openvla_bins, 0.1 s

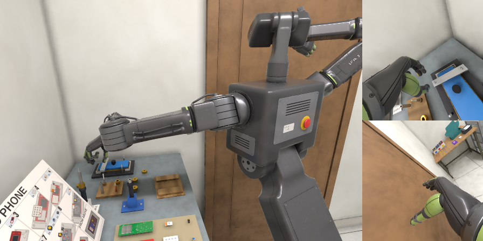R 549 -359 1013, 8 -18 98, 98 20 -4, 96, tips 15 -12 123, 21 106 124, 4 106 125, -13 107 122, -28 104 102. L -385 187 995, 0 94 34, 99 -5 15, 33, tips 15 -23 124, 24 -71 125, 6 -71 125, -10 -40 66, -22 -39 60. Base. Camera 578, -2 -95 -32

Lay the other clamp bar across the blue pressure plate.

127 128 128 128 128 128 255 128 128 128 128 128 128 128 128 128 128 128 128 128 128 128 124 134 113 123 137 133 95 128 128 128 128 128 128 128 128 128 128 128 128 128 128 128 128 128 128
